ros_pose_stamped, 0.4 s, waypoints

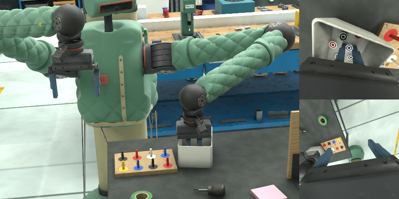R 864 -25 314, 0 0 -100, 0 -100 0, 110. L 717 318 17, 0 0 -100, 0 -100 0, 21. Camera 2144 209 778, -93 -2 -36, 0 100 -5
right_pose: {position: {x: 0.8641, y: -0.0254, z: 0.3137}, orientation: {x: 1.000, y: 0.000, z: -0.001, w: 0.001}}
right_gripper: {position: 0.1100}
left_pose: {position: {x: 0.7169, y: 0.3182, z: 0.0168}, orientation: {x: 1.000, y: 0.000, z: -0.002, w: 0.001}}
left_gripper: {position: 0.0212}

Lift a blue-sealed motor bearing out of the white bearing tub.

right_pose: {position: {x: 0.8640, y: -0.0255, z: 0.3138}, orientation: {x: 1.000, y: 0.000, z: -0.001, w: 0.001}}
left_pose: {position: {x: 0.7170, y: 0.3180, z: 0.0627}, orientation: {x: 1.000, y: 0.000, z: -0.002, w: 0.001}}
left_gripper: {position: 0.0183}
